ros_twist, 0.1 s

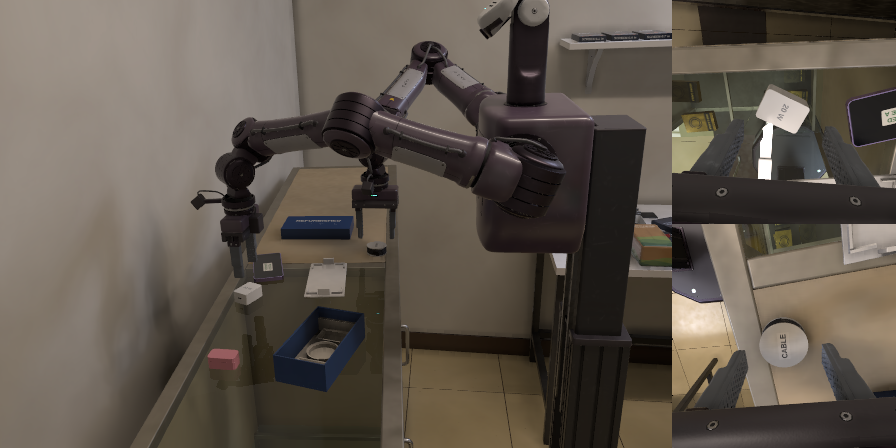R 375 -190 53, 0 0 -100, 100 0 0, 68. L 628 76 82, 0 0 -100, -4 -100 0, 72. Base. Camera 210 1217 605, 17 -92 -35, -98 -17 -5

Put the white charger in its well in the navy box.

right_twist: {linear: {x: 0.000, y: 0.000, z: 0.000}, angular: {x: 0.00, y: 0.00, z: 0.00}}
right_gripper: {position: 0.068}
left_twist: {linear: {x: 0.002, y: -0.003, z: -0.037}, angular: {x: 0.00, y: 0.00, z: -0.94}}
left_gripper: {position: 0.072}
cmd_vel: {linear: {x: 0.000, y: 0.000}, angular: {z: 0.00}}
